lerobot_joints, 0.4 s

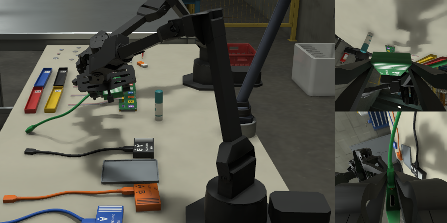R joints 37 43 75 91 69 167, 409 29 136, -30 94 -16, -17 -21 -96, 10. L joints 38 15 102 64 48 -82, 362 57 145, -7 -80 -59, 98 5 -19, 55. Camera 191 1397 618, 1 -93 -37, -100 -2 1
{"right_j1.pos": 36.9, "right_j2.pos": 42.8, "right_j3.pos": 75.0, "right_j4.pos": 90.7, "right_j5.pos": 69.1, "right_j6.pos": 166.7, "right_grip.pos": 15, "left_j1.pos": 38.4, "left_j2.pos": 15.1, "left_j3.pos": 102.0, "left_j4.pos": 63.9, "left_j5.pos": 48.3, "left_j6.pos": -82.2, "left_grip.pos": 83}

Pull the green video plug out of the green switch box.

{"right_j1.pos": 36.8, "right_j2.pos": 42.8, "right_j3.pos": 75.0, "right_j4.pos": 90.6, "right_j5.pos": 69.0, "right_j6.pos": 166.9, "right_grip.pos": 0, "left_j1.pos": 38.2, "left_j2.pos": 15.1, "left_j3.pos": 102.0, "left_j4.pos": 63.8, "left_j5.pos": 47.9, "left_j6.pos": -81.8, "left_grip.pos": 68}
